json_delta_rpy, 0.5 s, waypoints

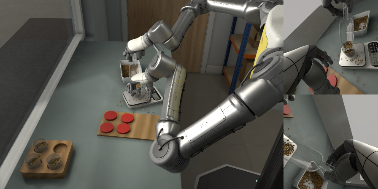R 675 -139 182, 26 -46 -85, 89 46 2, 15, tips 16 35 134, 26 66 135, 7 66 135, -11 47 60. L 558 62 123, 0 0 -100, -97 23 0, 66, tips 12 -10 134, 26 -92 136, 7 -92 135, -11 -44 71. Base. Camera 210 950 863, 29 -74 -61, -93 -36 0

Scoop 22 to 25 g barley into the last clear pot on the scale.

{"right": {"position": {"x": 5.6, "y": -9.4, "z": -10.7}, "rotation": {"roll": 5.3, "pitch": 3.1, "yaw": 0.3}, "grip": 0.00, "thumb": {"thumb_x": -5.0, "thumb_y": 23.0, "thumb_z": -8.0}, "index": {"index_x": -1.7, "index_y": -12.0, "index_z": -4.3}, "middle": {"middle_x": -0.1, "middle_y": -7.8, "middle_z": -3.1}, "ring": {"ring_x": 0.0, "ring_y": -0.8, "ring_z": 0.5}}, "left": {"thumb": {"thumb_x": -0.1, "thumb_y": 0.4, "thumb_z": 0.0}, "index": {"index_x": 0.0, "index_y": -0.1, "index_z": 0.0}, "middle": {"middle_x": 0.0, "middle_y": 0.2, "middle_z": 0.5}, "ring": {"ring_x": 0.0, "ring_y": -0.2, "ring_z": -0.2}}}
